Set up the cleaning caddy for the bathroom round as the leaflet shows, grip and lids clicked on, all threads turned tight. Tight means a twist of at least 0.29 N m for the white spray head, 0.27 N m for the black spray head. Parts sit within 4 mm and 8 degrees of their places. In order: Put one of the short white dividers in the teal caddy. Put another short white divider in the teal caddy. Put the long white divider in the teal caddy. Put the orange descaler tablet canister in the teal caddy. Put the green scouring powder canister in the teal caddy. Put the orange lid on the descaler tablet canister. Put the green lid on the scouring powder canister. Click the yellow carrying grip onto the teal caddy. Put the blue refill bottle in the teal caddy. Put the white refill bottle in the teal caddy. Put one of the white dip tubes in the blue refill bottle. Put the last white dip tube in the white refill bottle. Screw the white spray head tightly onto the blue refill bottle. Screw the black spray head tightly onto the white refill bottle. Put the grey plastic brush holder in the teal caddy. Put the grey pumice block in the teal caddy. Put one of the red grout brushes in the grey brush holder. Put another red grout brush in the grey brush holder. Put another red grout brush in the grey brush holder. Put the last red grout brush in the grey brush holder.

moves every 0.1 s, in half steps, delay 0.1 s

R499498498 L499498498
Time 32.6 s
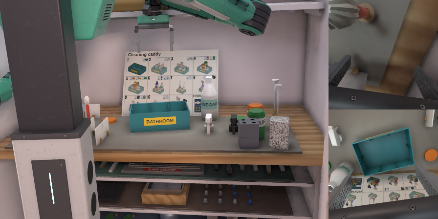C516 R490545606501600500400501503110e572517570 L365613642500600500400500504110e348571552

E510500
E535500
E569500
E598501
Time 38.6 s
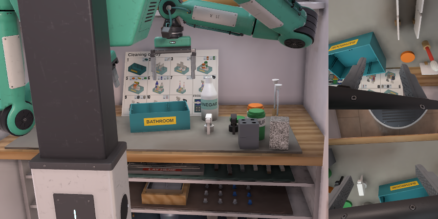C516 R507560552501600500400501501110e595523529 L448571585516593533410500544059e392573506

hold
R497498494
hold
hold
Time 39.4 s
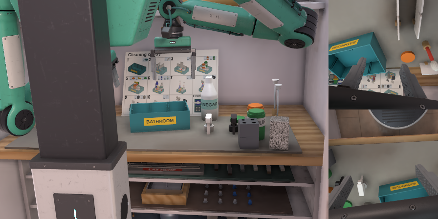C516 R506560551501600500400501501110e595523529 L448571584516593533410500544059e392573506

R498466498e500466500 L498468498e500466502
R498452498e500454500 L500452498e503456504
R499444496e501452504 L499444496e505456507
R500448498e500454502 L498448498e505456507
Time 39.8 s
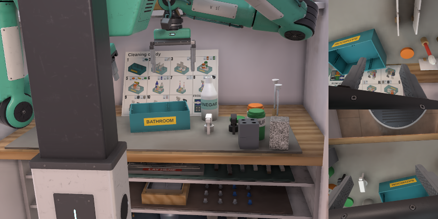C516 R506550551501600500400501501110e595515530 L448560584516593533410500544059e393565507

R498454500e500456502 L498454498e501456504
R498458500e500458500 L498458498e500456502
R498464498e500460498 L498464498e498458498
R497478496e501470496 L498480498e497468494
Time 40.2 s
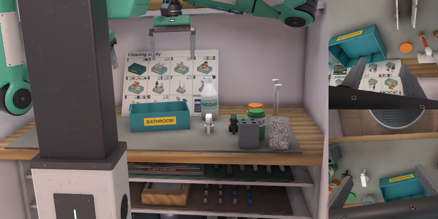C516 R506542551501600500400501501110e595506530 L448553584516593533410500544059e393556507

Re499488496
hold
hold
hold
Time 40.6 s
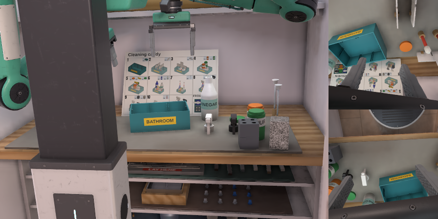C516 R506542551501600500400501501110e595504529 L448553584516593533410500544059e392554506

hold
R497498496
R491502493497504505500
R480508487491508509500
R466512479486512516500
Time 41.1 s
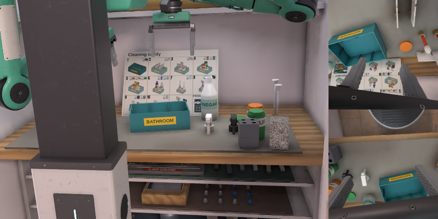C516 R505542550499600498400499503110e595506528 L448552584516593533410500544059e392554506

R453512471481518523500
R444514464474524528500
R433512462469528533500e490542461
R425506459463534538500e487546453
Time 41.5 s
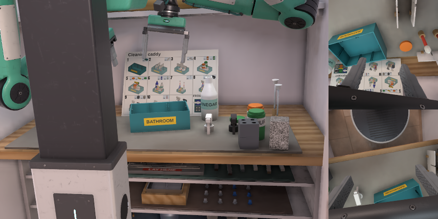C516 R496546544481597484403483518110e593512523 L448552584516593533410500544059e392554506

R419500460456542541500e486548448
R418492466450548542500e487548441
R419482474444552545500e484548432
R423476485440558544500e482546424
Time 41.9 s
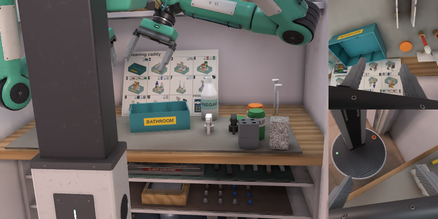C516 R479545536446578466422470554110e589522511 L448552584516593533410500544059e392554506

R431472500436562542500e482542420
R442470515431564541500e479540416
R456474531427566539500e479534412
R474482544425566538500e478528408
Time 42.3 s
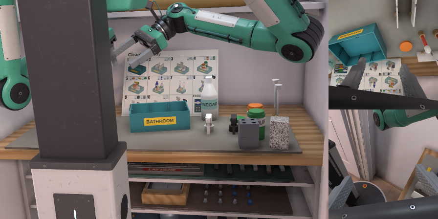C516 R466540537414540470462488592110e585531494 L448552584516593533410500544059e392554506

R492492556427566535500e478522408
R509506561428564533500
R525518561430562531500
R537530557434558528500
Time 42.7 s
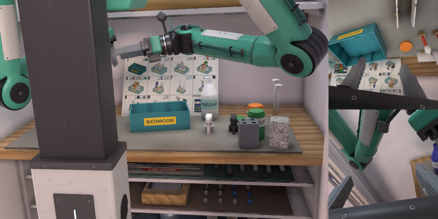C516 R465539549400509502505536593110e581534476 L448552584516593533410500544059e392554506

R546540550439552523500
R549546541446548520500
R550548533454542517500
R544544524462534514500
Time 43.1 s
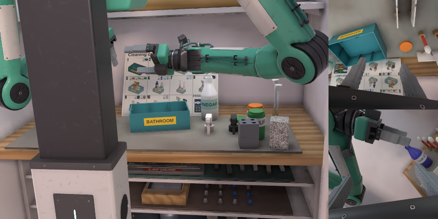C516 R475548560407500536525573563110e578534462 L448552584516593533410500544059e392554506

R537536515469526511500
R526526508479520507500
R515516504488512504500
hold
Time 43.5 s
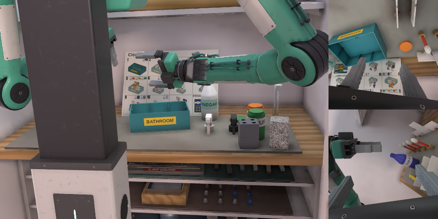C516 R482555563414503551528586543110e577533456 L448552584516593533410500544059e392554506

R500500498498502500500
hold
hold
hold
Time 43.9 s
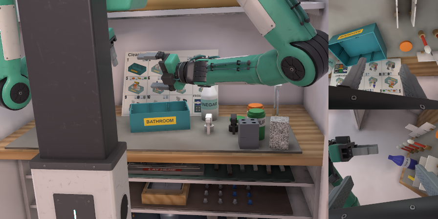C516 R482556563415503552528587541110e577533455 L448552584516593533410500544059e392554506

R501494506500504502500
R512482526495512509500
R527466555489524518500e489510506
R547452580484538529500e483516507
R567444597478548540500
